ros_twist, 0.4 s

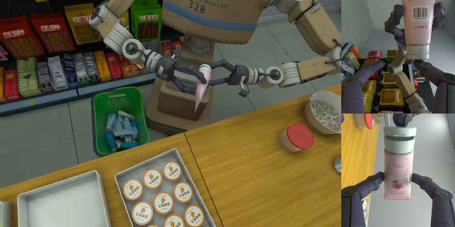R 496 7 1057, 28 96 -1, 2 0 100, 42, tips 0 -30 146, 0 29 146. L 410 22 1023, 23 -97 0, 2 0 100, 52, tips 0 35 146, 0 -34 147. Camera 875 -59 1542, -47 0 -88, -22 97 12

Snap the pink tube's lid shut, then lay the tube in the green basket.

right_twist: {linear: {x: 0.000, y: 0.000, z: 0.000}, angular: {x: 0.00, y: 0.00, z: 0.00}}
right_gripper: {position: 0.027}
right_thumb: {thumb_x: 0.000, thumb_y: 0.000, thumb_z: 0.000}
right_index: {index_x: 0.000, index_y: 0.000, index_z: 0.000}
left_twist: {linear: {x: 0.023, y: 0.000, z: 0.000}, angular: {x: 0.00, y: 0.00, z: 0.00}}
left_gripper: {position: 0.052}
left_thumb: {thumb_x: 0.000, thumb_y: 0.000, thumb_z: 0.000}
left_index: {index_x: 0.000, index_y: 0.000, index_z: 0.000}
